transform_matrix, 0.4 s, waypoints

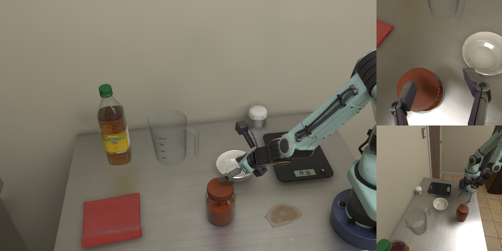R 338 -89 1033, 42 -54 -73, -72 -69 10, 62. Camera 473 633 1765, -3 -78 -62, -99 9 -5
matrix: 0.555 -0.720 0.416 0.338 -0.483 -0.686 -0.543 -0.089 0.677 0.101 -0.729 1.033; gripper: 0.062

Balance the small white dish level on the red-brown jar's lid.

matrix: 0.678 -0.611 0.408 0.323 -0.325 -0.747 -0.580 -0.175 0.660 0.260 -0.705 0.990; gripper: 0.045
